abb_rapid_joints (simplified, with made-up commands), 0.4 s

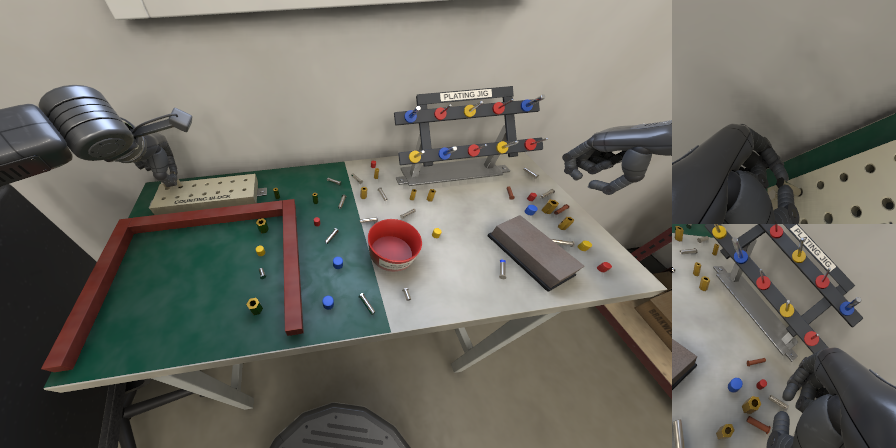R joints 91 65 -63 79 98 -73 -22, 578 -394 74, -1 2 -100, 82 57 0, 5, tips 18 32 106, 18 61 108, 6 44 74, -10 40 66, -21 39 60. L joints 132 69 -123 107 61 -68 72, 550 410 49, 7 4 -100, -88 -46 -8, 0, tips 18 -35 106, 19 -54 108, 7 -45 63, -10 -42 56, -22 -42 51. Torso joints 178. Base. Camera 162 10 404, 64 9 -77, 12 -99 -2
T_ROB_R: MoveAbsJ [90.7,64.7,-63.5,78.9,97.7,-73.2,-22.3], v10, fine, tool0;
T_ROB_R: g_MoveTo 4.8;
T_ROB_R: Set_thumb [17.9,32.5,106.0];
T_ROB_R: Set_index [18.1,61.0,107.6];
T_ROB_R: Set_middle [6.0,43.6,74.1];
T_ROB_R: Set_ring [-9.7,40.1,66.3];
T_ROB_R: Set_little [-21.3,39.1,59.7];
T_ROB_L: MoveAbsJ [132.0,69.0,-122.5,107.3,60.7,-68.1,71.9], v10, fine, tool0;
T_ROB_L: g_MoveTo 0.0;
T_ROB_L: Set_thumb [17.7,-35.2,106.1];
T_ROB_L: Set_index [19.0,-53.7,107.9];
T_ROB_L: Set_middle [6.7,-45.3,62.8];
T_ROB_L: Set_ring [-10.0,-42.4,56.1];
T_ROB_L: Set_little [-21.9,-41.9,50.8];
Set_torso [177.9];
Set_base [0.0,0.0,0.0];

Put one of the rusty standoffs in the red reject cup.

T_ROB_R: MoveAbsJ [84.5,66.0,-63.9,79.8,97.0,-66.9,-25.7], v150, fine, tool0;
T_ROB_R: g_MoveTo 5.3;
T_ROB_R: Set_thumb [17.9,32.0,106.1];
T_ROB_R: Set_index [18.4,60.4,107.1];
T_ROB_R: Set_middle [5.7,43.8,73.8];
T_ROB_R: Set_ring [-10.2,40.1,66.2];
T_ROB_R: Set_little [-21.4,38.7,59.4];
T_ROB_L: g_MoveTo 0.1;
T_ROB_L: Set_thumb [18.4,-40.7,103.8];
T_ROB_L: Set_index [19.5,-49.3,104.9];
T_ROB_L: Set_middle [6.8,-44.8,63.1];
T_ROB_L: Set_ring [-10.1,-42.6,56.0];
T_ROB_L: Set_little [-21.4,-41.5,51.1];
Set_base [-0.1,-0.3,0.0];
